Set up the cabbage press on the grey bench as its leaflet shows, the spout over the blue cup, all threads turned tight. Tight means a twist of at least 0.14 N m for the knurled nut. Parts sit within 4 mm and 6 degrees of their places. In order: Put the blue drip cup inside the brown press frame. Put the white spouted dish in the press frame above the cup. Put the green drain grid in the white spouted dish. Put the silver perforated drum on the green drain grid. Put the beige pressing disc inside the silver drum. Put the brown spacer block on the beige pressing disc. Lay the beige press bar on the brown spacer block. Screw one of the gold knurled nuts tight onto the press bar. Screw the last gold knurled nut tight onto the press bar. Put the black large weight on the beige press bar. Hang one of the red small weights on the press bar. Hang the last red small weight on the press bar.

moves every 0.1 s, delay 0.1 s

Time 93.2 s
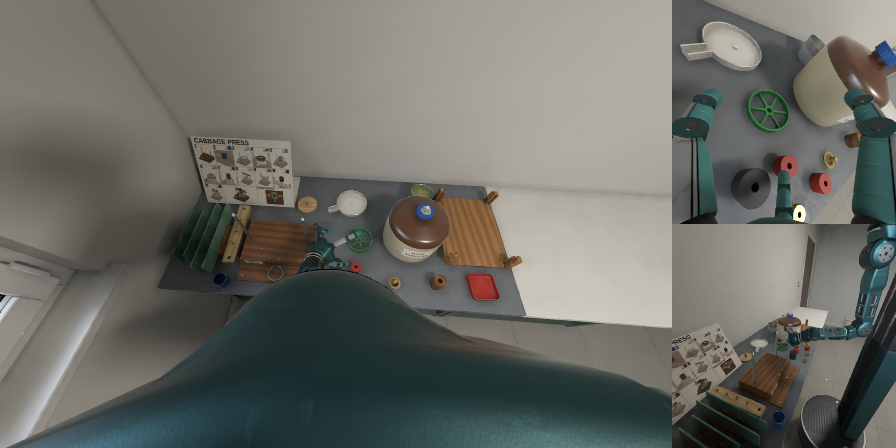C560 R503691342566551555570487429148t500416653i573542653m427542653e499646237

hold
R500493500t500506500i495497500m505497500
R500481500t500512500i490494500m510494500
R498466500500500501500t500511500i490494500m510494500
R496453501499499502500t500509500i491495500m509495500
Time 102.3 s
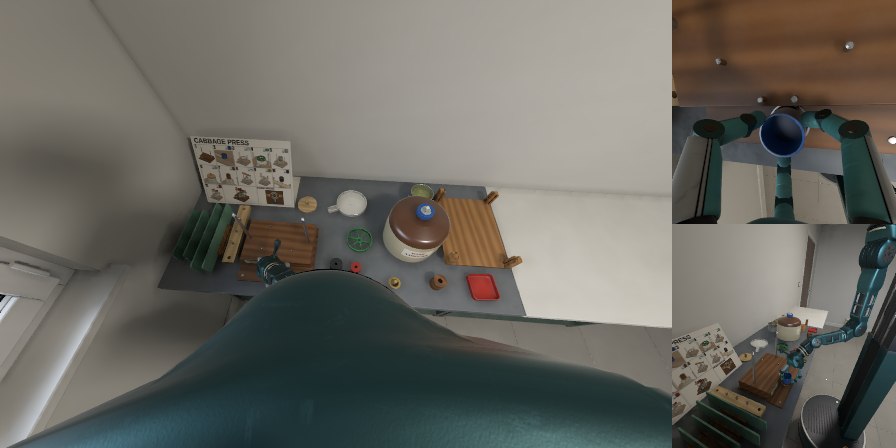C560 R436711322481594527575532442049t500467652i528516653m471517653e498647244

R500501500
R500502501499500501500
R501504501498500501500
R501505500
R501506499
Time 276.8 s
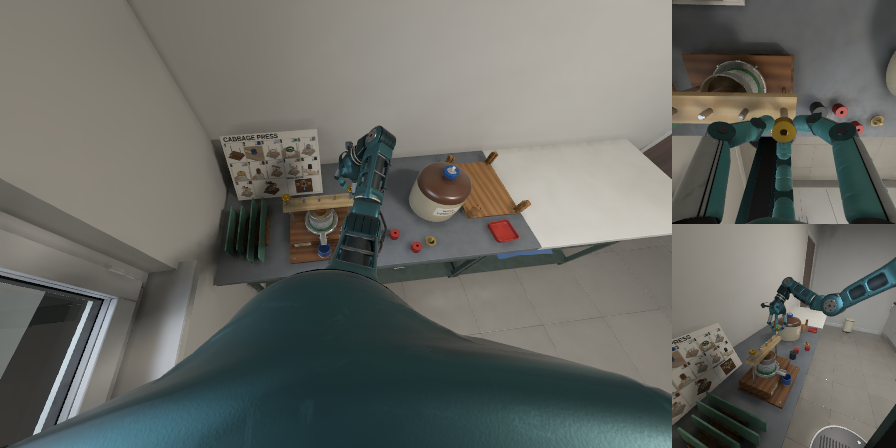C560 R510662383501600500592500461025t500478652i518511652m484509652e511617313

R500506499
R500505500
R500505500i492495496m507495497
R500503500
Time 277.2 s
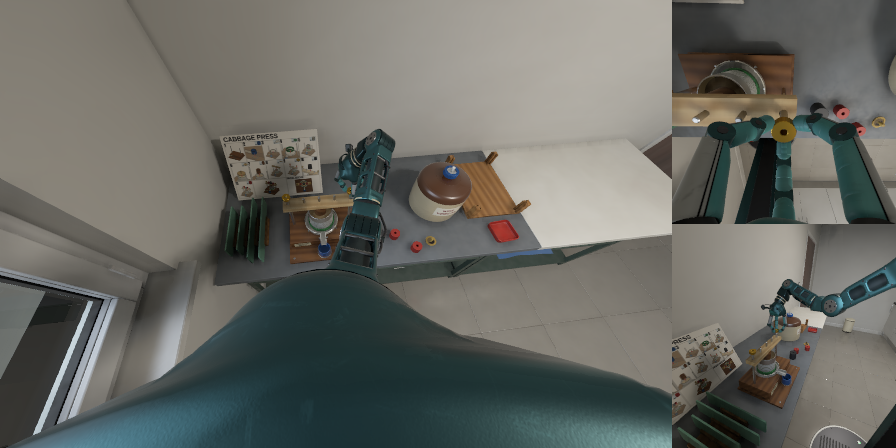C560 R511665383501600500592499461025t500479652i518511652m483510652e510617312

hold
hold
R499501502500502500500t500509496i488492494m512492495
R498501503500506501500t500512494i485490491m515490492
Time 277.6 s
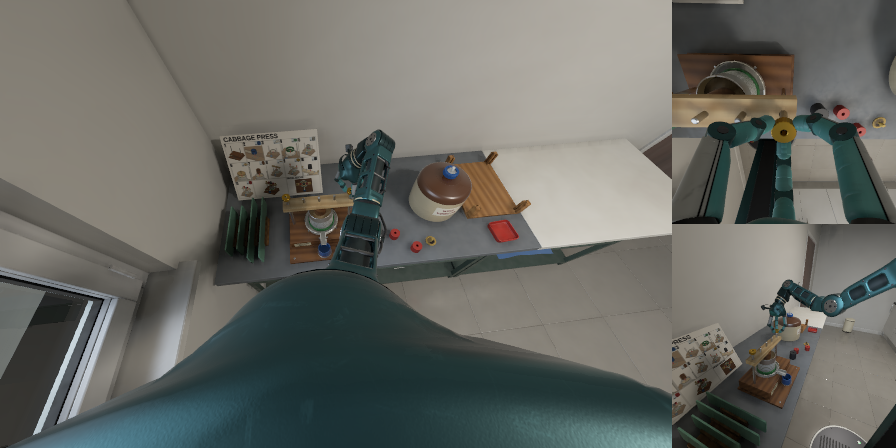C560 R511665383501600500592500460024t500479652i518510652m483510653e510617312

R498501503500522500500i485490491m516490491
R499501503500538500500m516490491
R498500502500546500500t500511495i485491492m516490491
R498500502501548500500
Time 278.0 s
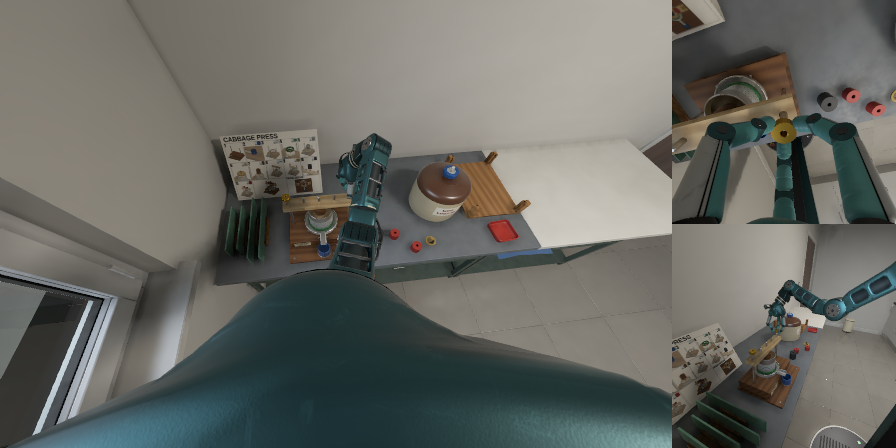C560 R510665383500600499566499425023t500480651i518510652m483510653e508623308

R499501502501549499500
R499500502501546499500t500508496i488493494m512492494
R499500503501532500500t500503499i496498498m504497498
Rt500499500i501500500m499500500
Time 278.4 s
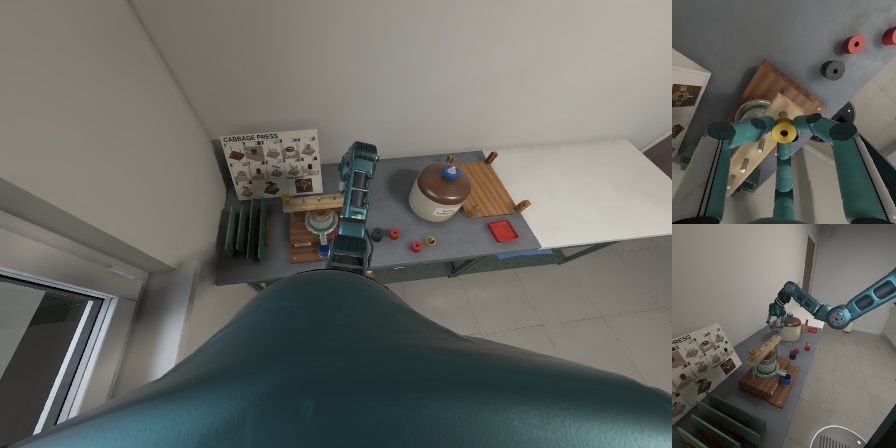C560 R510665383500600500513500401024t500479651i519511652m483510653e503627304

R499501502500485500500i501500500m499501500
R500501501500459499500t500498500i501500500m499501500
R500501501500445500500t500497500i501500500m498501500
R500499502501442501500t500495500i503502500m495503500
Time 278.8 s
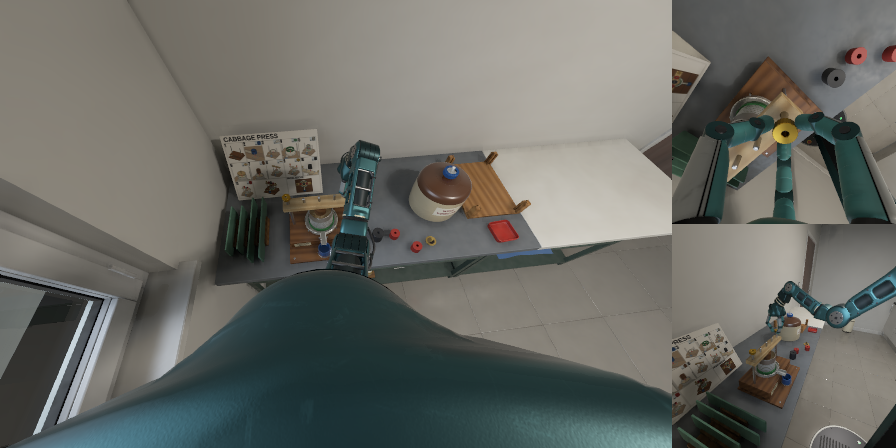C560 R510665383501600499554499416030t500477651i521512652m481511653e506625306

R501499501500442501500i504502500m493504500
R501499500500442501500t500501501i498499500m503498500
R500499500500443501500i496498500m505497500
R500499501500446501500t500503501
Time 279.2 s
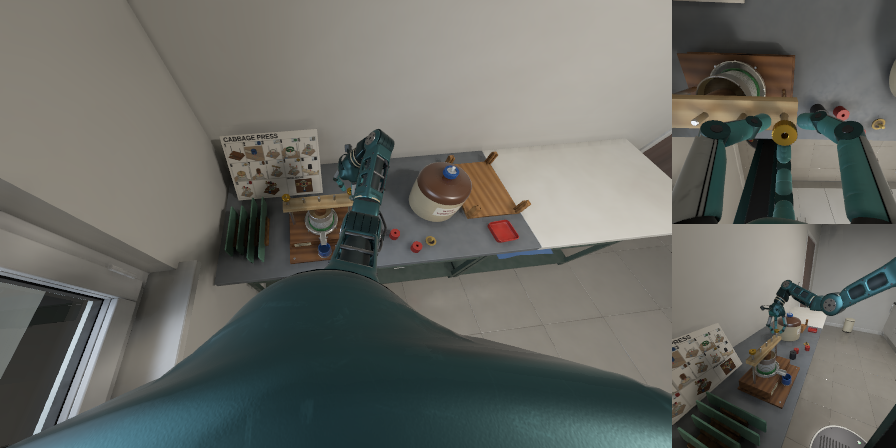C560 R510665383500600500596500472034t500475652i522513652m479512653e510616313

R499499501500462500500t500504500i496498500m501499499
R499499501500483500500t500505500i497498500
R500500501500512500500t500503499i496498498m507496497
R501500501500538500500t500505497i491495495m513492494
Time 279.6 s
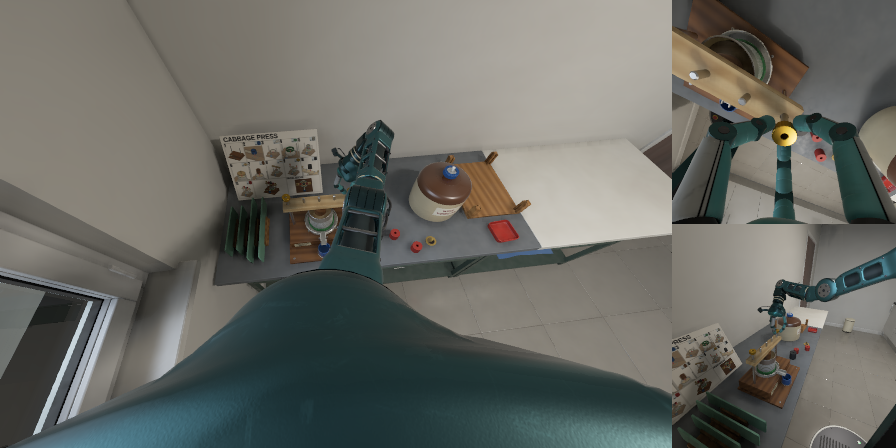C560 R510665383500600500600500509027t500480652i518510652m479512653e512605321

R500500500500553500500t500507496i490494494m516491493
R499499500500557500500t500508496m516491493
R499499500501558499500t500509496i489493494m516490492
R498499500501558499500t500510496i487492494m518489491
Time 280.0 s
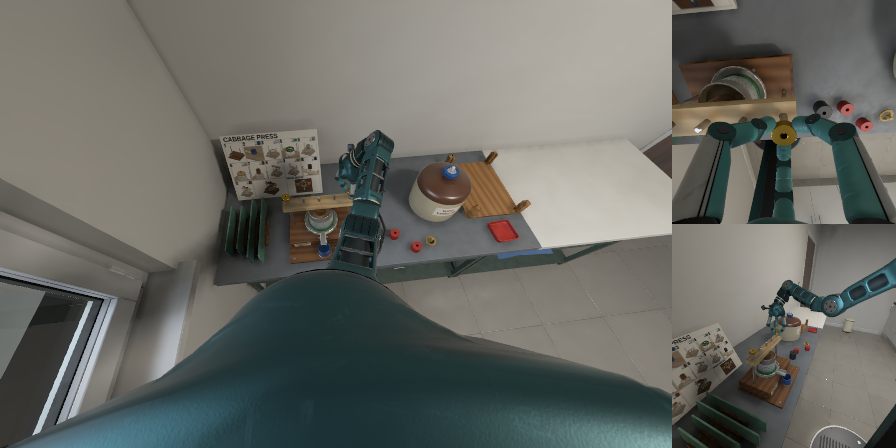C560 R510665383500600499577499436024t500480651i517510651m481511653e509621309

R498499500501558500500
R498499500501556500500t500508496i489493494m515491492
R498499501501542500500t500503498i495497497m506496497
R498499501500521499500t500499500i500500499m499500500
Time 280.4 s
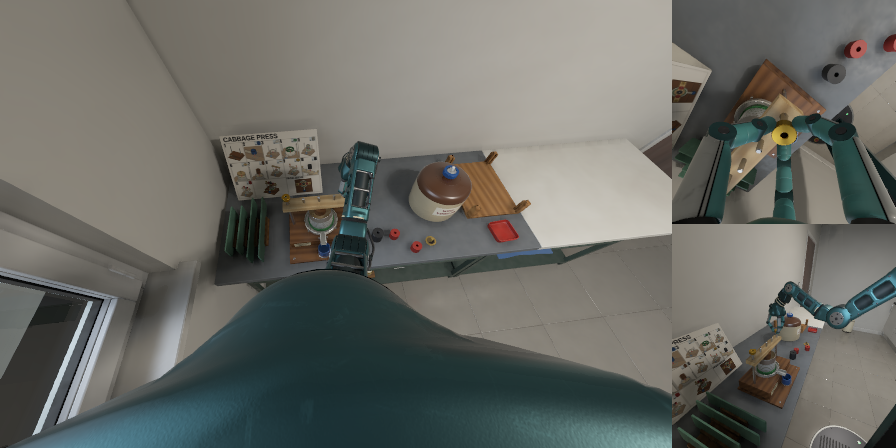C560 R510665383500600500514500401024t500480651i518510652m481511653e503627303

R498500501500490499500i501500500m499501500
R498500500500462499500t500498500i501500500m498501500
R500500500500446500500t500497500i500500499m498501500
R501500501500442500500t500495500i502501499m495503500
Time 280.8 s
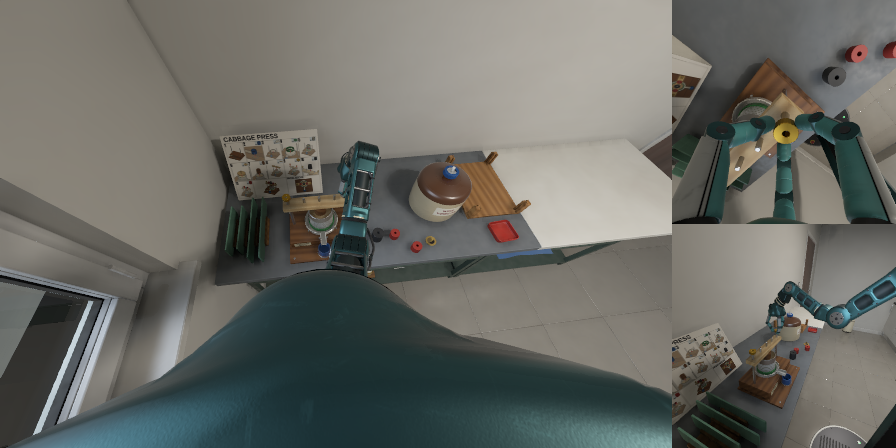C560 R510665383501600500550500414030t500478651i521512652m479512653e506625306

R501500501500442500500t500495501i503502500
R500500501499442501500t500499501i501500501m503498500
R500500500499443501500t500503501i498499501
R500500500500445501500
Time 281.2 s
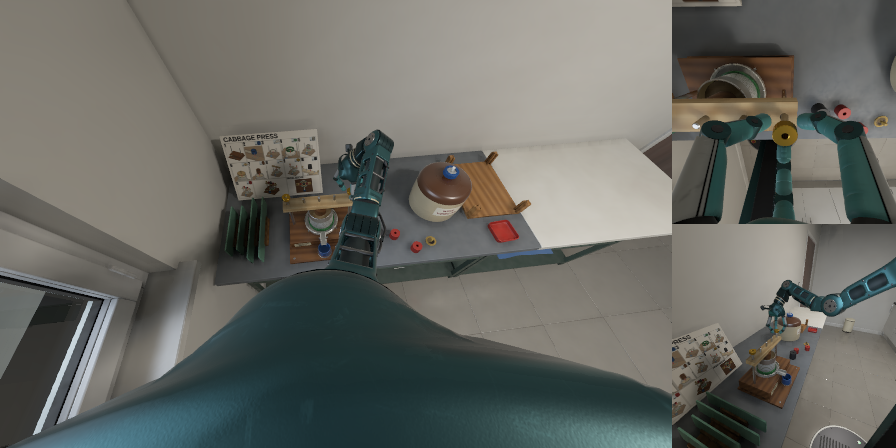C560 R510665383500600500598499478033t500475652i522513652m479512653e511613316

R500499500500459501500t500505500i496498500m501499499
R500498501500477500500t500504500i496497500
R500500501500506499500t500502499i497498499m506496498
R500500500500534499500t500505497i493496496m512493495
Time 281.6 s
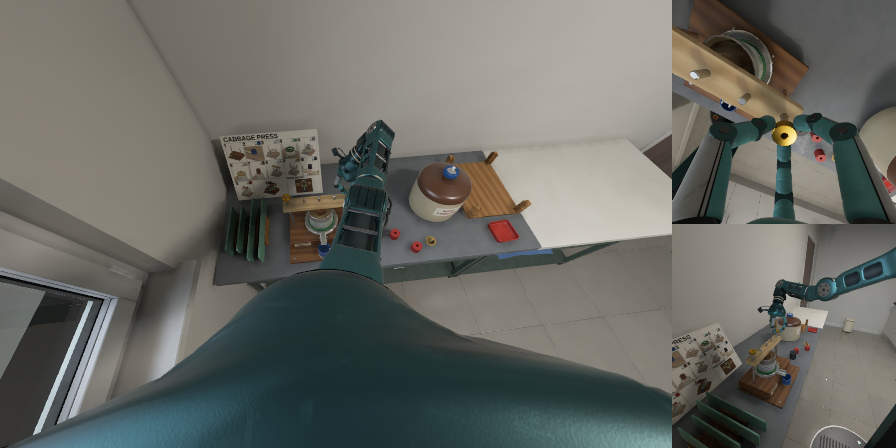C560 R510665383500600500599500511027t500479652i518510652m479512653e512604321

R500500500500552500500i493496496
R499500500501557500500t500507497i492496496m512493495
R499500500501558500500t500507497i491495495m513492494
R499500500501558500500t500509496i489494494m515491492
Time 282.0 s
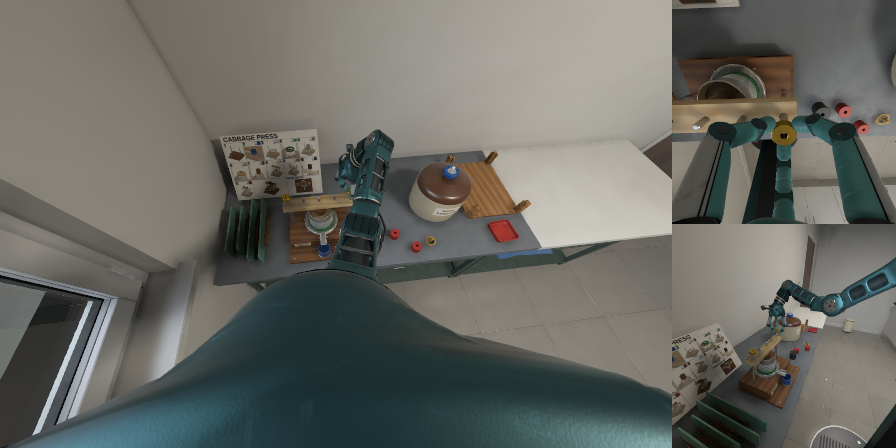C560 R510665383501600500585499448025t500480651i517510651m481511653e510617313

R498500500500558500500t500510496i488493494m516491492
R498499500500557499500
R498499501501545499500t500505498i494496497m508496497
R498499501501526499500t500499500i499500500m499500500
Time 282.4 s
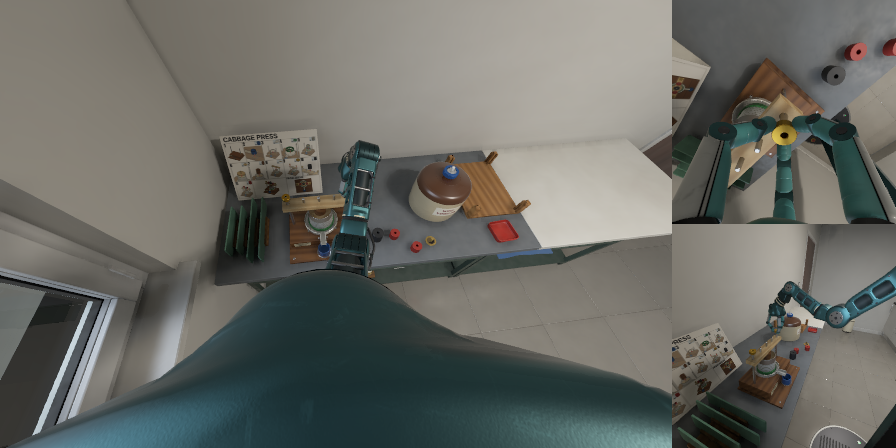C560 R510665383500600499516499401024t500481651i518510651m481511652e503627304

R498500500501497500500i501500500m499501500
R498500500500467500500t500498500i501501500m498501500
R500501500499448499500t500497500i500500499m498501500
R501500501500442500500t500496500i501501499m497502500
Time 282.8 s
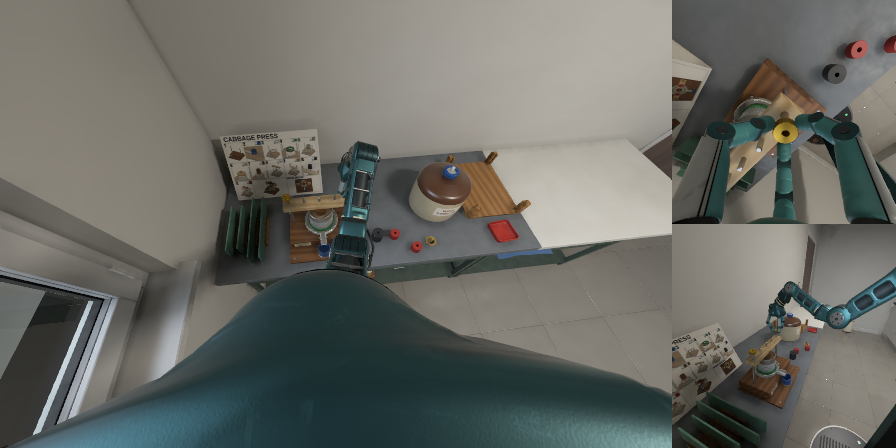C560 R510665383501600500547499412030t500478652i521512652m479512653e506625306

R500500501500443501500t500495500i503502499m496502500
R500500501500443501500t500498501i502501501m499500500
R500500501500443500500t500503501i498499501m505497500
R500499501500444501500m505497500
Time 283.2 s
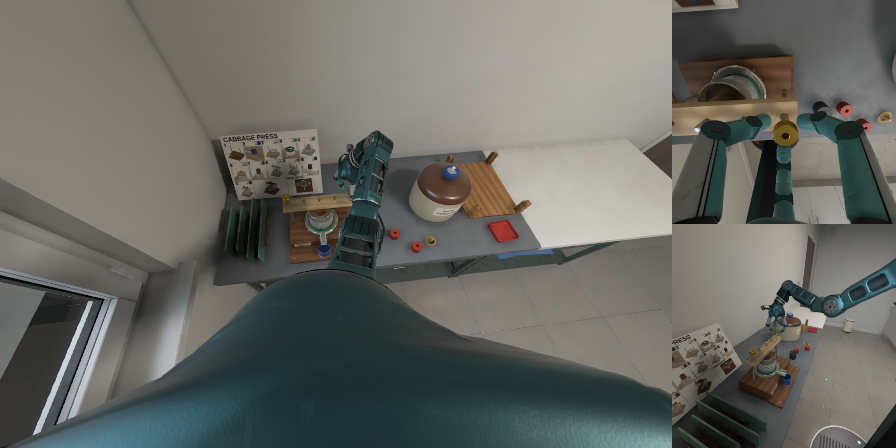C560 R510666383501600500596499474034t500475652i522513652m478513653e511614315

R500499500500455501500t500505500i496498500m505497500
R500499500500473501500t500504500i496497500m501500499
R500500500500488500500t500503498i496498498m506496497
R500499501t500506496i491495495m512493494
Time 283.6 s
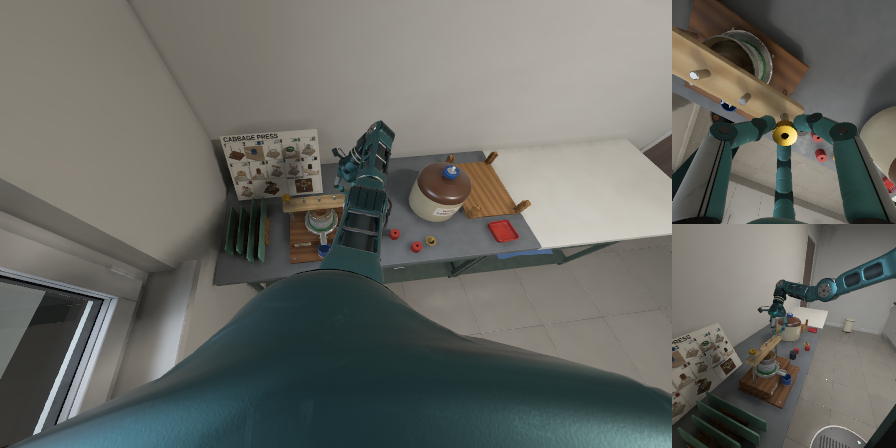C560 R510665383500600500598500518027t500480652i519511653m480512653e512602322

Rt500507496i490494494m513492494
Ri491495495
hold
R500499501500512500500t500508497i489494495m514492493
R500499501500532500500t500509496i488493494m516491492
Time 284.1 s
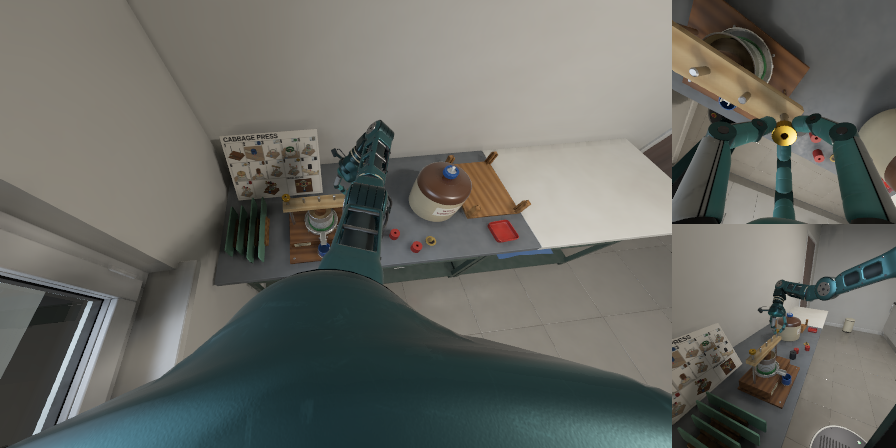C560 R510665383500600500598500517024t500481651i517510651m481511652e512604322

R500499501501549499500t500510496i487492493m517490491
R500499500501556499500
R500499500501557500500
R499499500501557500500
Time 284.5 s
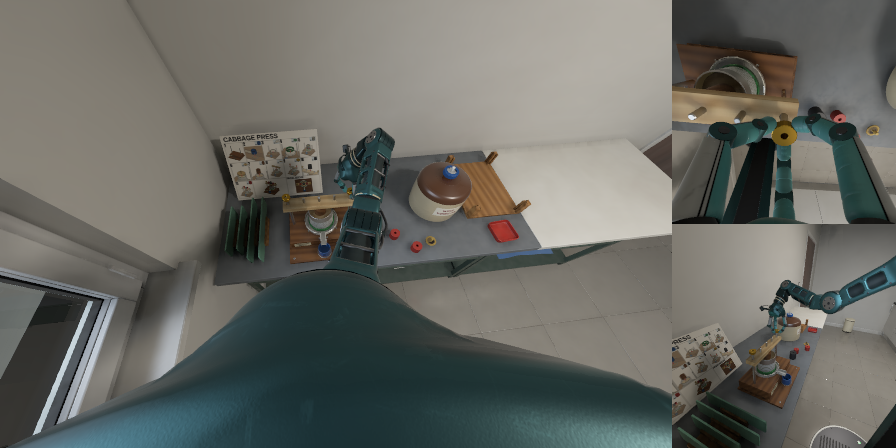C560 R510665383501600500587499451024t500481651i517510651m481511652e509620310

R499499500500558500500
R499499500500558500500
R498499500501549500500t500505498i493495497m509494496
R498499500501530499500t500501500i499499500m501499500
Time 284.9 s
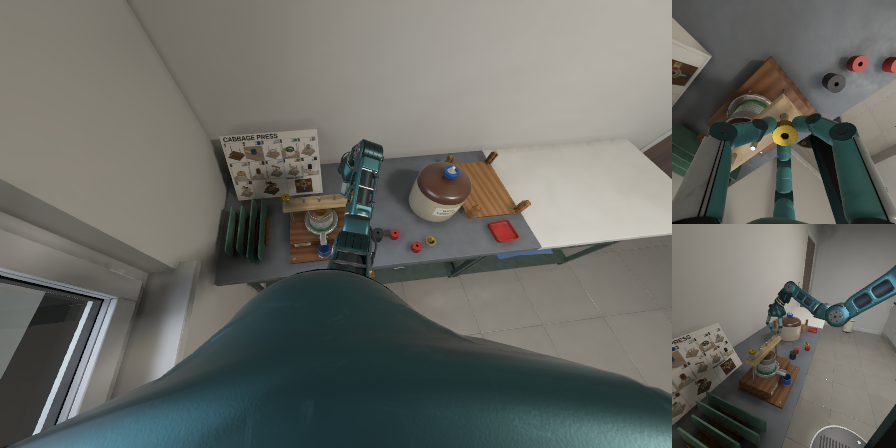C560 R510666383500600500525500403024t500481651i517510651m481511652e503627304

R498499500500503499500t500499500i501500500m499501500
R498500500499472499500t500498500m499501500
R499501500499451500500t500498500i500500499m498501500
R501501500500443500500t500497500i500500499m497502500
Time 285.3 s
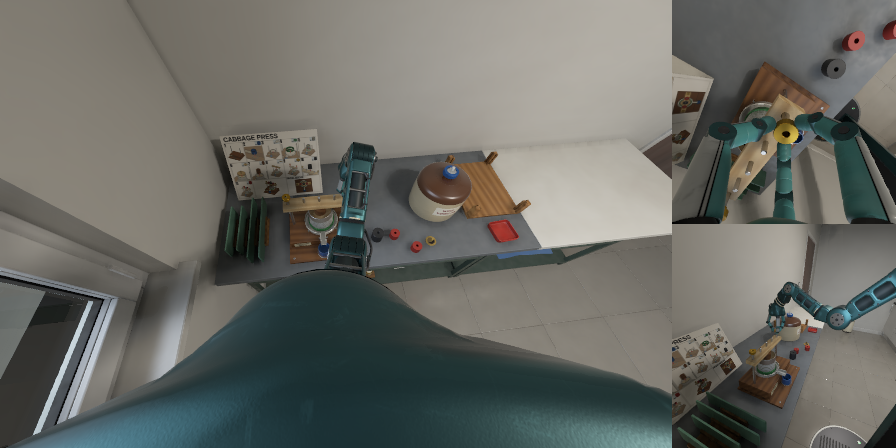C560 R510665383501600500534500406029t500479652i521512653m480511653e505625305

R501500500500442501500t500495500i503502499m496502500
R500500500500442501500t500495501i504502500
R500499501500443501500t500503501i497498501m505497500
R500500500500444500500t500504501i497498501m505497500
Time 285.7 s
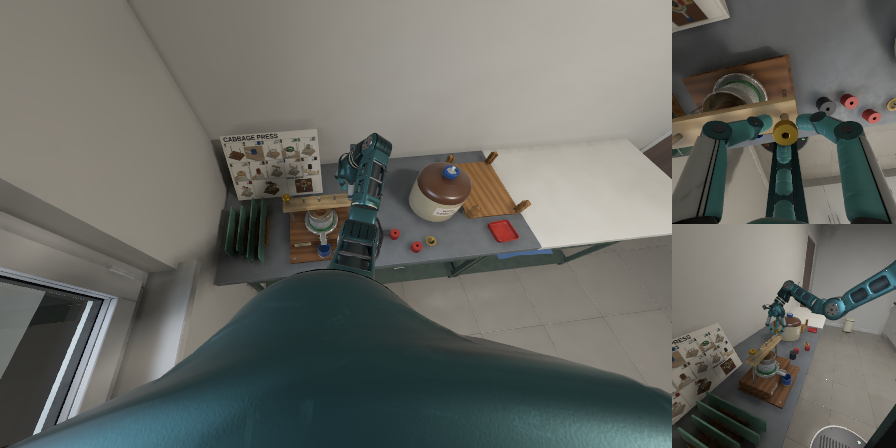C560 R510665383500600500592500461036t500474652i523513652m477513653e511615314

R500499500500452500500t500505500i496498500m505497500
R500499500500469500500t500501500m502499499
R500499501500494500500t500504498i495497498m507496497
R500500501499524500500t500508496i489494495m513492494
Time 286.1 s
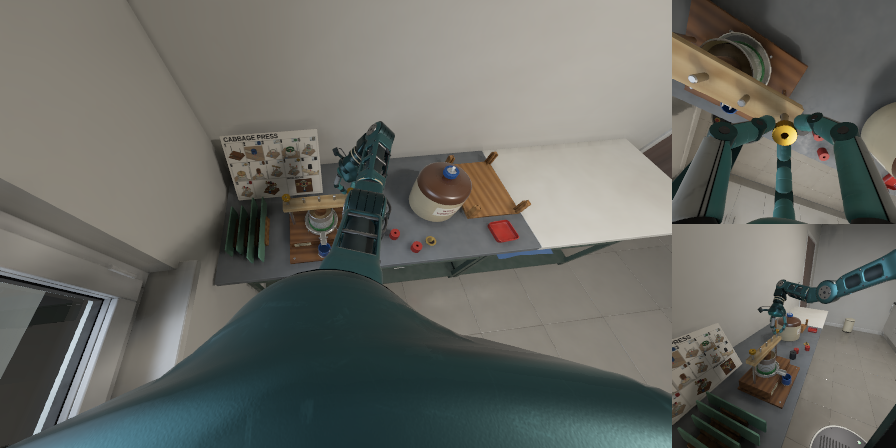C560 R510665383500600501599500516028t500479653i519511652m480512653e512604321

R500500501500545500500t500508496m513492494
R500500500500555500500m513492493
R500500500500558500500t500509496i489494494m515491492
R499500500500558500500t500510496i488493494m516491492
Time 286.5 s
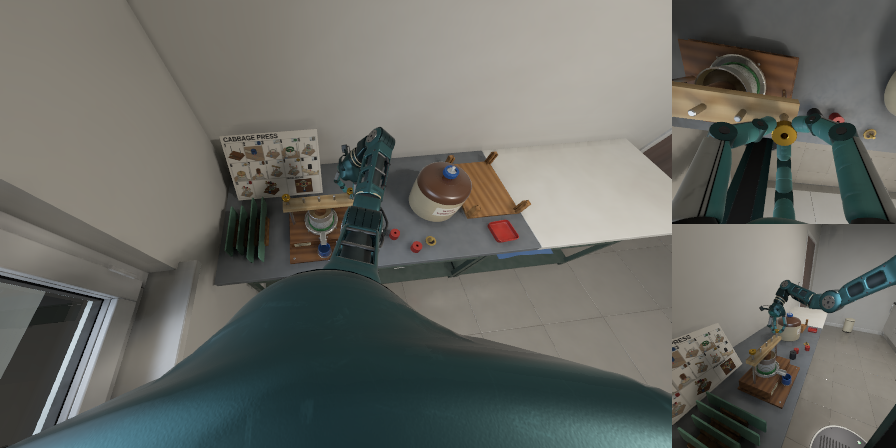C560 R510665383500600500589500455024t500481651i517510651m481511653e510619311

R499500500501558499500t500511495i487492493m517490491
R499499500501557499500
R498499500501551500500t500507497i491495496m511493495
R498500500500534500500t500502499i498499499m503498499
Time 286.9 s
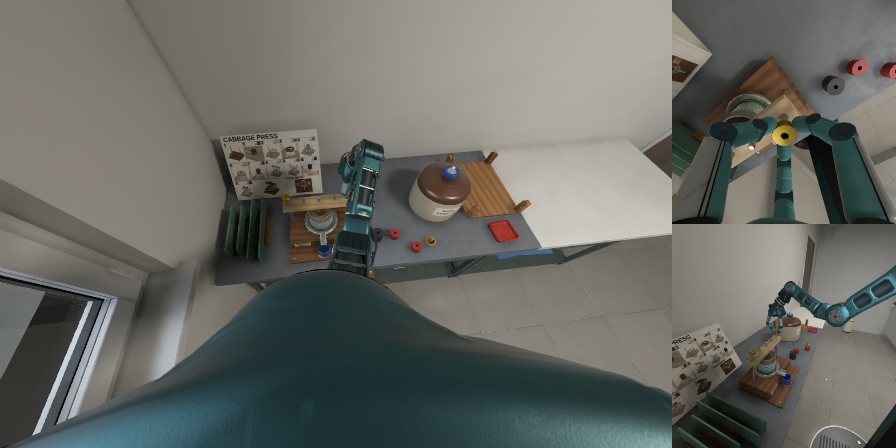C560 R510665383500600500529500404024t500481651i517510651m481511652e503627304

R498500500500510500500t500499500i501500500m499500500
R498500500500478499500t500498500i501500500m499501500
R499500500499454499500t500498500i501500500m498501500
R500501500499444500500t500497500i501500499m497502500
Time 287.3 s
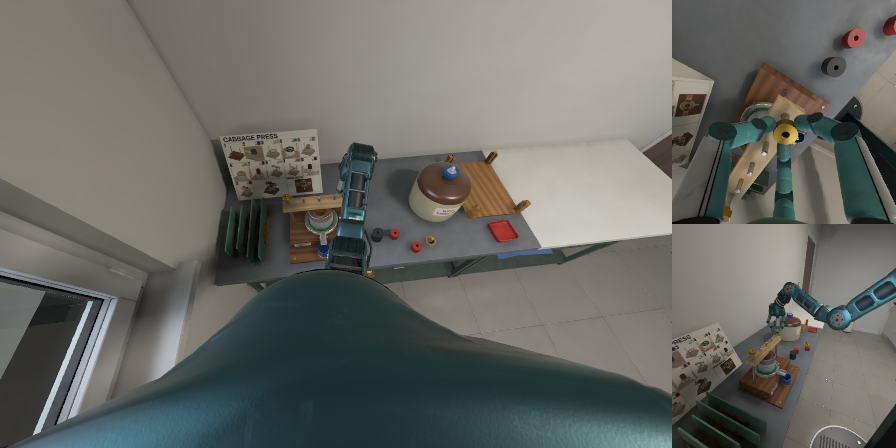C560 R510665383501600500530500405028t500479652i520512652m480512653e505626305

R500500501500442501500t500494500i503502499m496503500
R500500500500442501500i504503500
R501499501500442501500t500503501i498499501m505497500
R501500500500444500500t500503501i498499501m505497500
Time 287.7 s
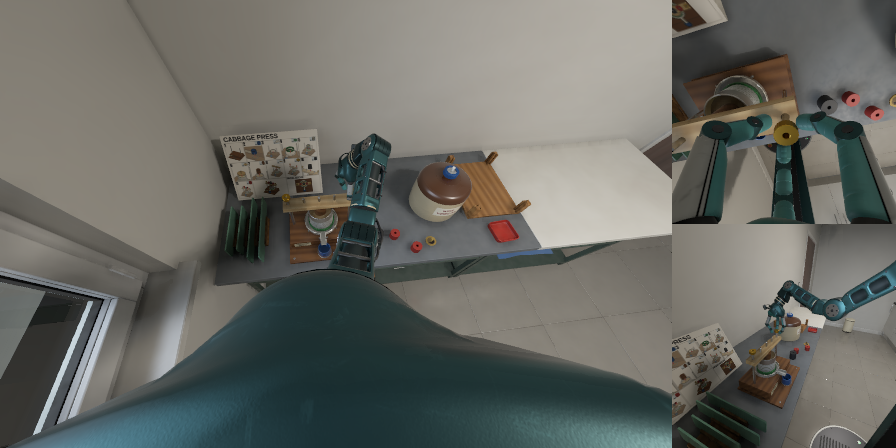C560 R510666383501600500590499457037t500474652i523513652m476514653e510615314

R500499500500449501500t500504501i497498501m505497500
R499499500500466501500t500504500i496497500m501500499
R499499501500488500500t500501499i498499499m503498498
R500501501500517499500t500504498i495497497m508495496
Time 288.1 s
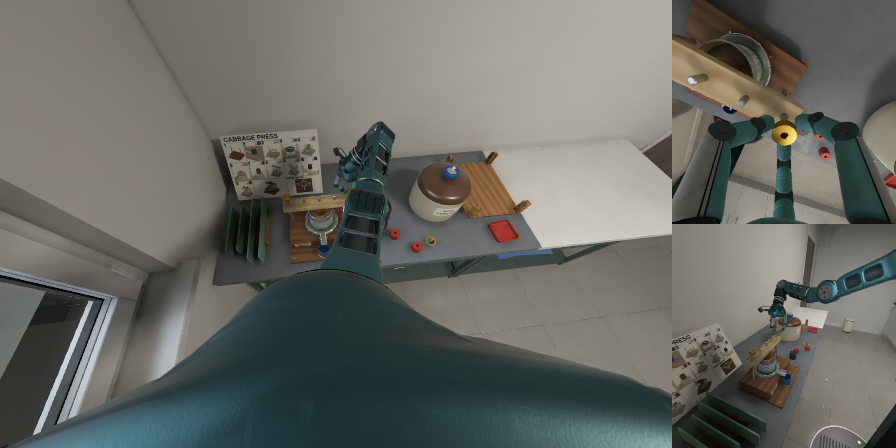C560 R510665383499600500599500515028t500479653i519511653m479512653e512604322

R501500500500540499500t500507496i491495495m513492494
R500500500500552500500t500507497m512493495
R499500500500556500500t500508497i492495496m513493494
R499499500500557500500t500509496i490494495m514492493
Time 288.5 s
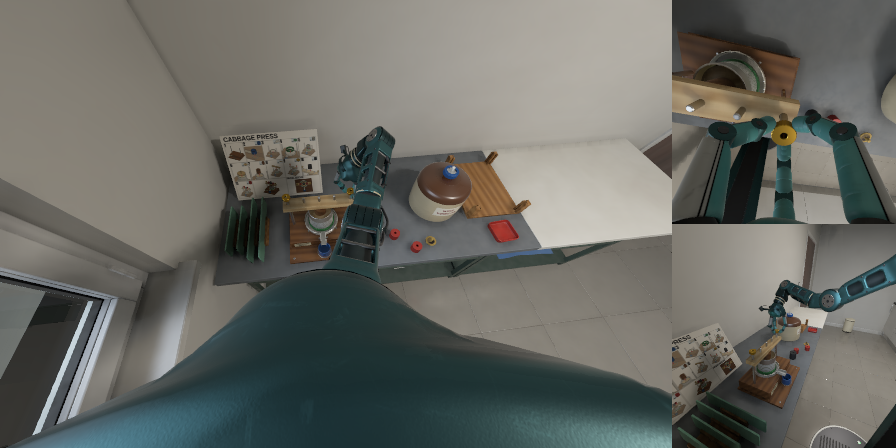C560 R510666383501600500592499461025t500480651i517510651m481511652e510618312

R499499500501558500500t500510496i489493494m516491492
R498499500501558500500t500511495i487492493m517490491
R498499500501556499500t500508497i489494495m514492494
R498499500501540499500t500503499i496498498m505497498
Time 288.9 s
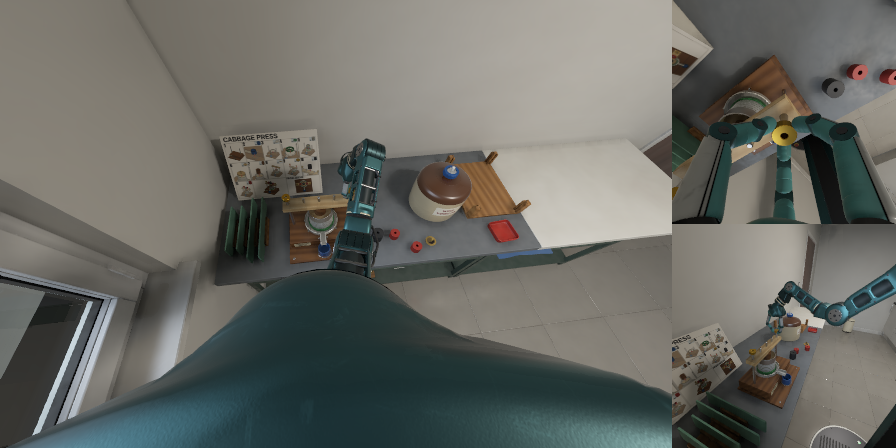C560 R510666383500600500534500406024t500481651i517510651m481511652e504627304

Rt500499500i501500500m499500500
R498500501500487500500t500499500m499501500
R498500500499460500500t500498500i501501500m498501500
R500500500499446500500t500497500i500500499m497502500
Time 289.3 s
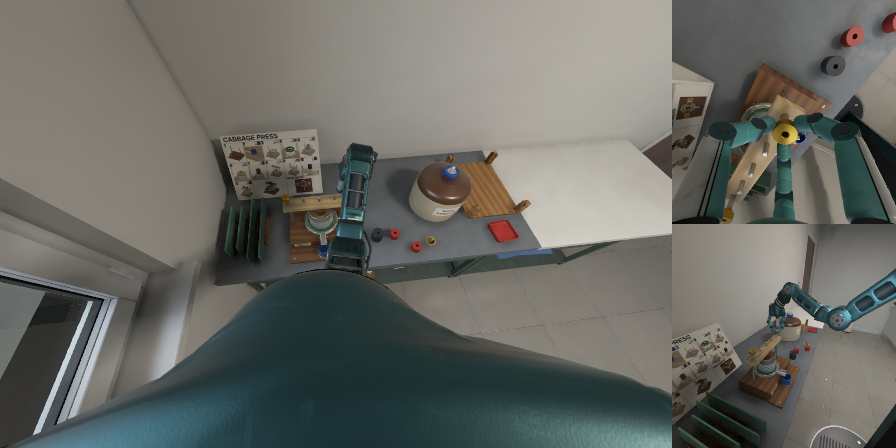C560 R510665383500600500524500403028t500479652i520512652m480511653e505626304

R501500501500442500500t500495500i502501499m496502500
R501501501500442500500t500497500
R500500501500442501500t500501501i500500501m502499500
R500499500500444501500t500503501m504497500
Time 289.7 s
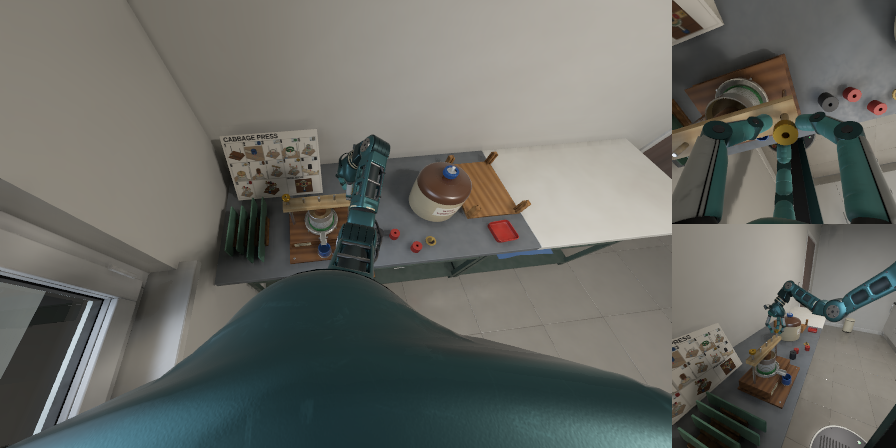C560 R510666383501600500587499452035t500475652i522513651m477513653e510617313

R500499500500447501500t500504500i498499501
R500500500500460500500t500504500i497498501m502499500
R500499501500478500500i496498501m500500499
R500500500500491500500t500501500i499500500m502499499
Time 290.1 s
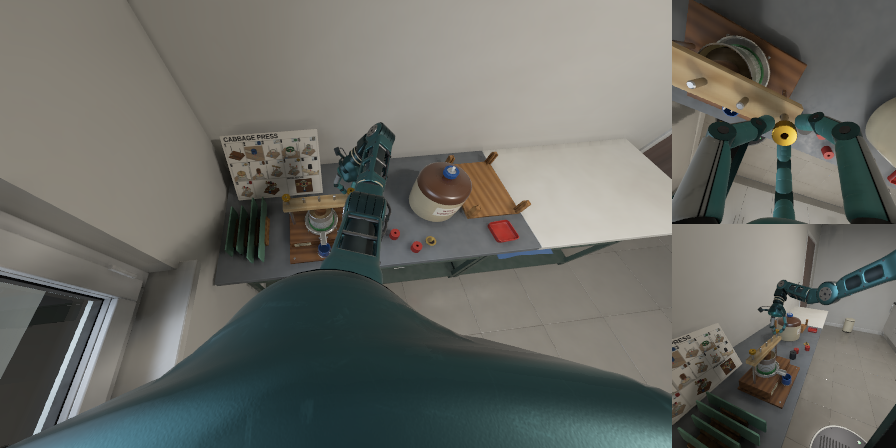C560 R510666383500600501599500515028t500479653i520511653m479512653e512603322

R500499500t500504498i496497497m508496497
Rt500505497i494497496m510494496
Rt500505497
R500500500500501500500t500506497i493496496m511494495
R500500501500515500500t500508497i491495496m512493495
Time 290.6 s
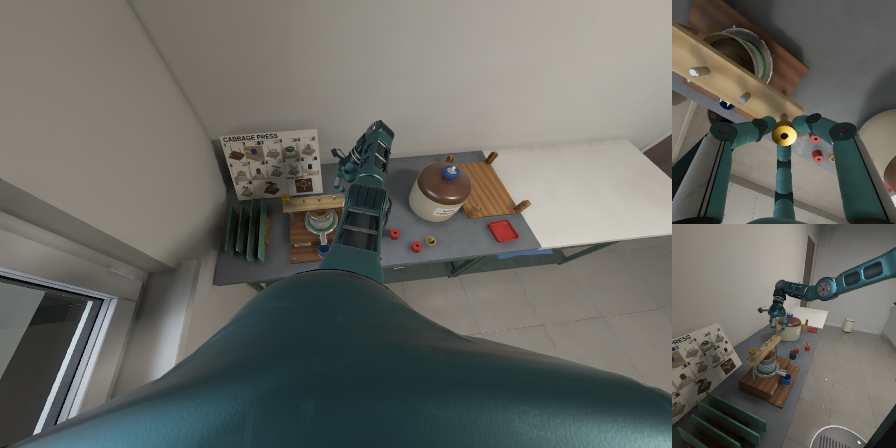C560 R510666383500600500598500519025t500481652i518510651m480511652e512602322

R500499501500535500500
R500499500500550500500
R500500500500555500500m513492494
R500500500500557500500t500509496i489494495m515491493
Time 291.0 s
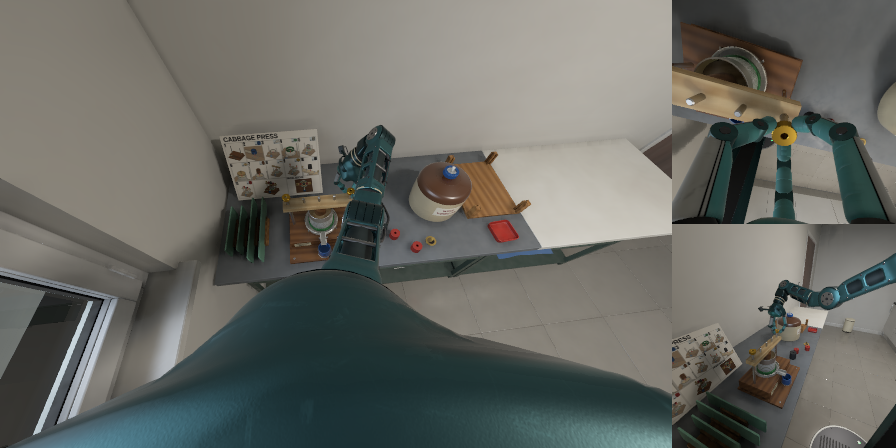C560 R510666383500600500595500468024t500481652i517510651m481511652e510617313

R499500500500558499500t500511495i488493494m516491492
R499499499500558499500i487492493m517490491
R499499499501557500500
R498500500501547500500t500506498i493496497m508495497
